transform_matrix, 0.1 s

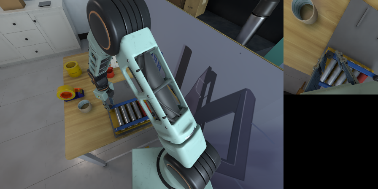R 401 314 85, 0 1 -100, 89 -45 -1, 37. Camera -6 131 735, 59 -3 -80, -6 -100 0
matrix: 0.453 0.891 -0.004 0.401 0.891 -0.453 0.011 0.314 0.008 -0.009 -1.000 0.085; gripper: 0.037

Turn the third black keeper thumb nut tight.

matrix: -0.038 0.999 -0.009 0.400 0.999 0.038 0.006 0.315 0.007 -0.009 -1.000 0.085
